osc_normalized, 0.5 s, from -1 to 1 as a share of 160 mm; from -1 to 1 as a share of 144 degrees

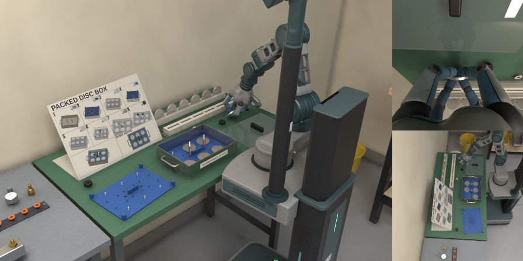R 441 -259 43, 39 -3 -92, 71 65 28, 13, tips 0 -15 157, 16 0 157, 0 17 157, -17 0 157. Base. Camera -651 1221 1022, 57 -64 -51, -74 -67 0

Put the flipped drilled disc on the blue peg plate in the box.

[0.059, -0.005, -0.052, 0.009, 0.091, 0.001, 0.21, 0.000, -0.151, 0.004, 0.151, 0.000, 0.004, 0.000, 0.142, 0.003, -0.140, 0.000, 0.003, 0.000, 0.000, 0.000]
